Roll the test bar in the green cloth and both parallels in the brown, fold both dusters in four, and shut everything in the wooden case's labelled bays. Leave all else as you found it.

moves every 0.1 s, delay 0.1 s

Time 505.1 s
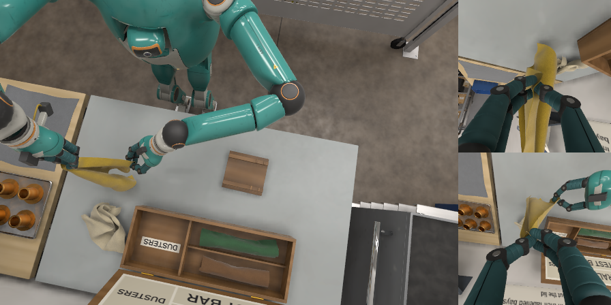C581 R400648269496598480600504501000t500495644i512500646m488503646e358622332 L419697273430567476531498405000t500505646i512496647m488498647e531656311

hold
hold
hold
hold
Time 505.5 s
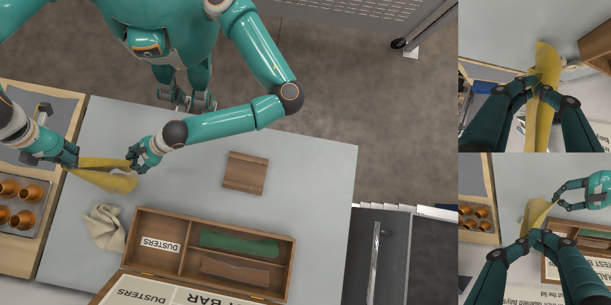C581 R400648269496598480600504501000t500495644i512500646m488503646e358622332 L419697273430567476531499405000t500505646i512496647m488498647e531656311

hold
hold
hold
hold
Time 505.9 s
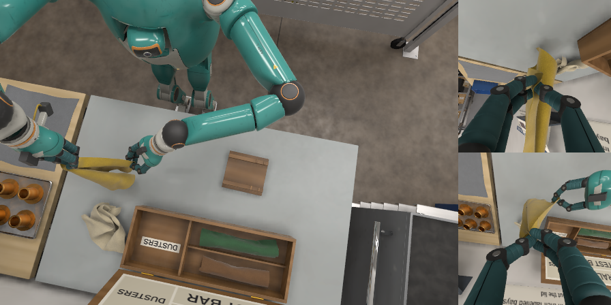C581 R400648269496598480600504501000t500495644i512500646m488503646e358622332 L419697273430567476531499405000t500505646i512496647m488498647e531656311

R500500500500503498500 L503500498500501498500
R500501500500506497500 L505500497500502497500
R499503500500509495500 L508499496499502495500
R499504500499511493500 L510498495499502494500
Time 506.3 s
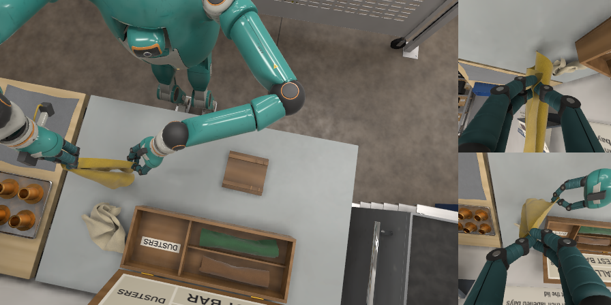C581 R400648269498598480600501495000t500494644i512500646m488503646e357622332 L421697273431569477529497404000t500505646i512496647m488498647e531655311

R498504500499513491500 L511497494499502493500
R498505500500513491500e487504502 L511498495499502493500
R499504499500513491500 L511497495499502493500
R500504499500513492500 L510496495499502494500
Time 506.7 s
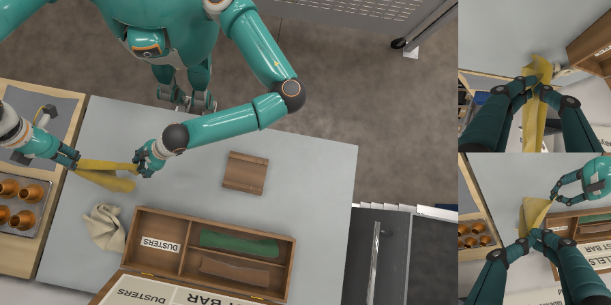C581 R399650268506598479596489476000t500494644i512501646m488503646e352625333 L426696271438575478526493404000t500505646i512496647m488498647e531652311

R499505499500513492500 L510496494499502493500i500522488
R499505500500513492500 L510496495499502493500
R498504500500514491500 L510495495499502493500
R499504500500513491500 L510496495499502493500
